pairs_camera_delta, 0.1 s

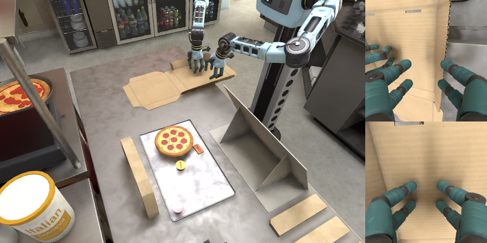R 78 -324 1380, -1 68 73, 43 67 -61, 30, tips 19 -22 131, 19 24 131, -19 25 131, -19 -26 131. L 158 -266 1234, -23 47 85, 40 85 -36, 44, tips 19 30 131, 19 -31 131, -19 -31 131, -19 28 131. Base. Camera 811, 0 -68 -73

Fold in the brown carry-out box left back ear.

R: position x=+1 y=+4 z=+8 rotation rx=-0.4 ry=+0.0 rz=-0.1 grip=+14 thumb thumb_x=+1 thumb_y=-9 thumb_z=+2 index index_x=+0 index_y=+5 index_z=+1 middle middle_x=+0 middle_y=+5 middle_z=+1 ring ring_x=+0 ring_y=-3 ring_z=+0 | L: position x=-57 y=+27 z=-28 rotation rx=-5.9 ry=-4.3 rz=+1.2 grip=+1 thumb thumb_x=+0 thumb_y=+1 thumb_z=+0 index index_x=+0 index_y=+0 index_z=+0 middle middle_x=+0 middle_y=+0 middle_z=+0 ring ring_x=+0 ring_y=+3 ring_z=+0 | base forward=+0 left=+0 turn_left=+0.0
